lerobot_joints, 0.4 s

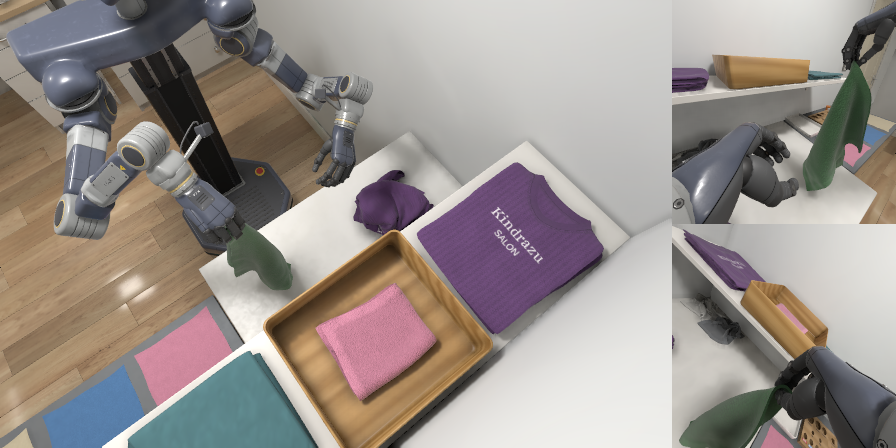R joints 23 93 -48 85 56 -96 33, 576 -80 478, 17 4 -99, 95 26 17, 0, tips 14 43 122, 22 56 125, 4 56 125, -13 51 122, -27 53 109. L joints 47 44 -30 97 77 -87 10, 510 178 333, -5 -69 -72, -94 28 -20, 31, tips 15 -24 124, 21 -69 126, 4 -70 125, -13 -70 122, -27 -72 110. Torso joints 601. Base. Camera 963 -87 1286, -30 21 -93, 58 81 0
{"right_j1.pos": 22.9, "right_j2.pos": 92.5, "right_j3.pos": -47.6, "right_j4.pos": 85.3, "right_j5.pos": 56.1, "right_j6.pos": -95.6, "right_j7.pos": 33.2, "right_grip.pos": 0, "right_thumb_x.pos": 14.5, "right_thumb_y.pos": 42.8, "right_thumb_z.pos": 122.4, "right_index_x.pos": 21.6, "right_index_y.pos": 56.5, "right_index_z.pos": 125.5, "right_middle_x.pos": 4.1, "right_middle_y.pos": 56.1, "right_middle_z.pos": 124.8, "right_ring_x.pos": -12.6, "right_ring_y.pos": 51.0, "right_ring_z.pos": 121.8, "right_little_x.pos": -27.2, "right_little_y.pos": 52.9, "right_little_z.pos": 109.5, "left_j1.pos": 46.5, "left_j2.pos": 44.0, "left_j3.pos": -30.3, "left_j4.pos": 97.2, "left_j5.pos": 76.9, "left_j6.pos": -87.4, "left_j7.pos": 10.3, "left_grip.pos": 32, "left_thumb_x.pos": 15.2, "left_thumb_y.pos": -23.7, "left_thumb_z.pos": 124.5, "left_index_x.pos": 20.6, "left_index_y.pos": -69.3, "left_index_z.pos": 125.6, "left_middle_x.pos": 4.0, "left_middle_y.pos": -69.7, "left_middle_z.pos": 125.3, "left_ring_x.pos": -12.8, "left_ring_y.pos": -69.9, "left_ring_z.pos": 121.8, "left_little_x.pos": -27.4, "left_little_y.pos": -72.2, "left_little_z.pos": 109.6, "t1.pos": 600.9, "forward.pos": 0.0, "left.pos": 0.0, "turn_left.pos": 0.0}

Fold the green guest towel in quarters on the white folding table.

{"right_j1.pos": 22.9, "right_j2.pos": 92.6, "right_j3.pos": -47.6, "right_j4.pos": 85.2, "right_j5.pos": 56.1, "right_j6.pos": -95.6, "right_j7.pos": 33.2, "right_grip.pos": 0, "right_thumb_x.pos": 17.1, "right_thumb_y.pos": 58.6, "right_thumb_z.pos": 115.5, "right_index_x.pos": 20.3, "right_index_y.pos": 45.0, "right_index_z.pos": 121.4, "right_middle_x.pos": 4.4, "right_middle_y.pos": 51.2, "right_middle_z.pos": 122.6, "right_ring_x.pos": -12.6, "right_ring_y.pos": 51.8, "right_ring_z.pos": 121.8, "right_little_x.pos": -27.2, "right_little_y.pos": 53.8, "right_little_z.pos": 109.5, "left_j1.pos": 48.5, "left_j2.pos": 33.3, "left_j3.pos": -29.4, "left_j4.pos": 105.9, "left_j5.pos": 72.9, "left_j6.pos": -83.9, "left_j7.pos": 21.2, "left_grip.pos": 32, "left_thumb_x.pos": 15.1, "left_thumb_y.pos": -24.0, "left_thumb_z.pos": 124.5, "left_index_x.pos": 20.6, "left_index_y.pos": -69.2, "left_index_z.pos": 125.7, "left_middle_x.pos": 3.9, "left_middle_y.pos": -69.7, "left_middle_z.pos": 125.3, "left_ring_x.pos": -12.8, "left_ring_y.pos": -69.9, "left_ring_z.pos": 121.8, "left_little_x.pos": -27.2, "left_little_y.pos": -72.6, "left_little_z.pos": 109.6, "t1.pos": 600.9, "forward.pos": 0.1, "left.pos": 0.0, "turn_left.pos": 0.0}
